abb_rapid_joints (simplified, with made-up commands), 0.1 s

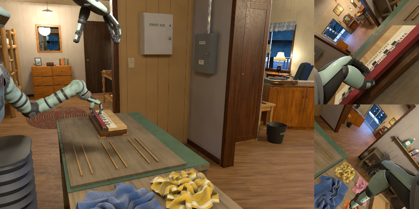R joints 28 133 3 92 155 -91 39, 379 -412 521, 0 0 -100, 100 0 0, 81, tips 13 -10 103, 18 89 104, 3 90 105. L joints 22 40 12 94 68 -97 30, 519 433 94, 0 -1 -100, -100 0 0, 15, tips 12 -25 104, 17 -52 106, 3 -53 105. Torso joints 287. Base. Camera 251 -1079 506, 40 89 -23, 91 -41 1
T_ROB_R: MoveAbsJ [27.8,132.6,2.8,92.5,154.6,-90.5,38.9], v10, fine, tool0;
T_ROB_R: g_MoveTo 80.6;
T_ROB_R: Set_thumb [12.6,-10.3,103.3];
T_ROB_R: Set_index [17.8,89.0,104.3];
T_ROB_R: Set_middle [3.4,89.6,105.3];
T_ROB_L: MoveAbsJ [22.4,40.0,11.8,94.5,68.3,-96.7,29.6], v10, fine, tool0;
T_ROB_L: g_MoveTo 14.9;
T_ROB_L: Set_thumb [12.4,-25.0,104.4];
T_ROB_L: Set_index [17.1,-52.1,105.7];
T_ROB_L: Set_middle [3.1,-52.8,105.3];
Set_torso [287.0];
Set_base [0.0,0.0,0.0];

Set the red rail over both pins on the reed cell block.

T_ROB_L: MoveAbsJ [22.2,39.9,11.7,94.3,68.0,-96.2,29.2], v30, fine, tool0;
T_ROB_L: g_MoveTo 0.0;
T_ROB_L: Set_thumb [14.9,-42.5,98.6];
T_ROB_L: Set_index [16.8,-39.5,101.5];
T_ROB_L: Set_middle [3.4,-47.2,103.2];
Set_base [0.0,-0.1,0.0];
